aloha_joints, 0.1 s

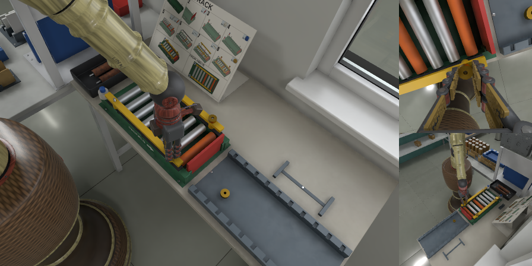R joints 42 10 40 99 0 32 165, 396 -326 916, 0 1 -100, -46 -89 0, 26. Torso joints 263. Camera 58 -618 1694, 48 27 -84, 57 -82 6
[0.733, 0.178, 0.696, 1.719, 0.008, 0.552, 2.885, 0.20, 0.263]

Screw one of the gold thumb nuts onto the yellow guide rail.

[0.733, 0.184, 0.694, 1.714, 0.007, 0.556, 2.887, 0.28, 0.263]
